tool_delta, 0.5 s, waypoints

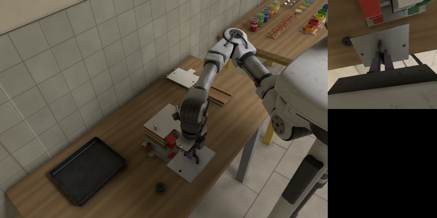R 47 745 513, 0 100 0, 67 0 75, 12. Base. Camera 856, -5 70 71, 100 7 0

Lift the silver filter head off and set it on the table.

R496498561500500499489 B500500500
